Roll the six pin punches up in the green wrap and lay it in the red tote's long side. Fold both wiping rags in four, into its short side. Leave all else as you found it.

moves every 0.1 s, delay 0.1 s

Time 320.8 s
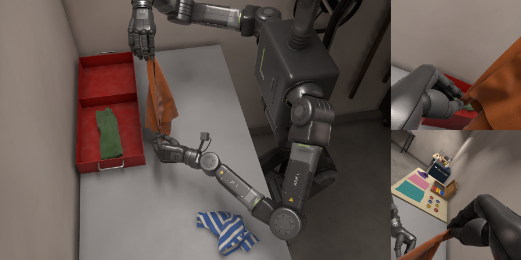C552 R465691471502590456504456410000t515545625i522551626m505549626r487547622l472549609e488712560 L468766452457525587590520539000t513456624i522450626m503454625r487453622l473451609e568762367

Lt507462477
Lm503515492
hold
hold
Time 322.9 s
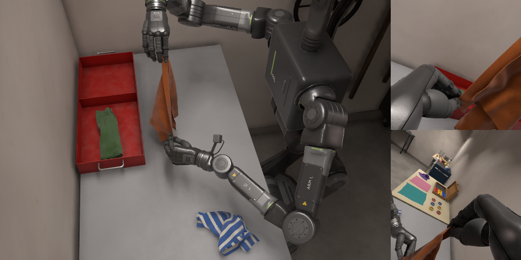C552 R483690467502590456503456410000t515545625i522551626m505549626r487547622l472549609e509712556 L485766448458525587590520537000t512454623i522449626m502449628r487453622l473452609e586762360

B470516496
B485508498
hold
hold
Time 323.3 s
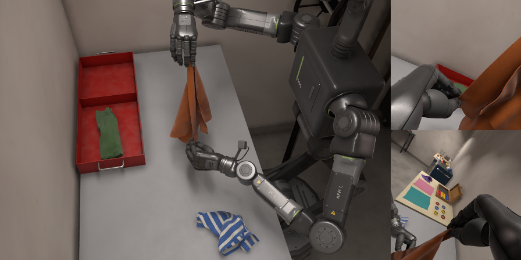C552 R495690463501590456502456410000t515545625i522551626m505549626r487547622l472549609e518712553 L497766444459525588591520537000t512454623i522449626m502449628r487453622l473452609e593762358

hold
hold
hold
hold
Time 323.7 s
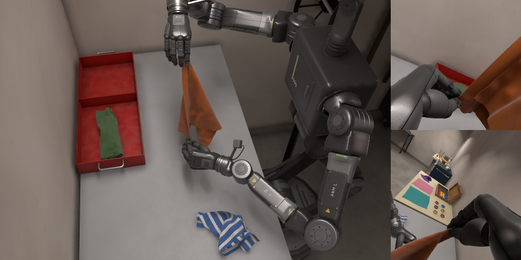C552 R493691464502590456502456410000t515545625i522551626m505549626r487547622l472549609e518712553 L495766445459526588591520537000t512454623i522449626m502449628r487453622l473452609e593762357

hold
hold
hold
hold
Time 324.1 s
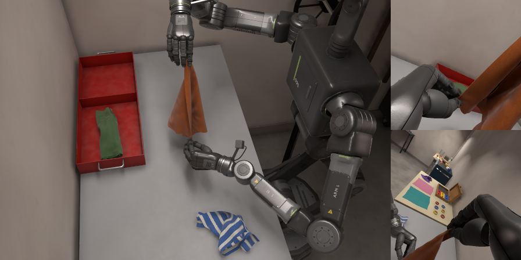C552 R493691464501590456502456410000t515545625i522551626m505549626r487547622l472549609e518712553 L496766445459525588591520537000t512454623i522449626m502449628r487453622l473452609e593762357

hold
hold
hold
R501499501
